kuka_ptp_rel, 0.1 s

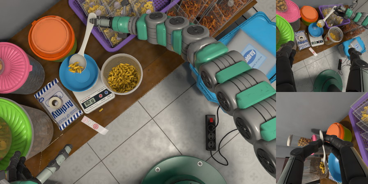R joints 0 37 -2 5 100 16 31, 938 64 289, 57 77 -30, 16 -46 -87, 0, tips 0 -5 143, 12 8 147, -12 10 148. L joints 28 9 24 34 -2 0 31, 565 312 497, 56 -33 -76, -18 -94 28, 126, tips 0 75 145, 12 -74 147, -12 -74 147. Camera 558 45 1117, 10 -3 -99, -39 -92 0

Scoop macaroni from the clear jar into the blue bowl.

R: PTP_REL {A1 1.97, A2 -0.58, A3 -2.06, A4 0.90, A5 4.14, A6 -0.89, A7 -8.09}
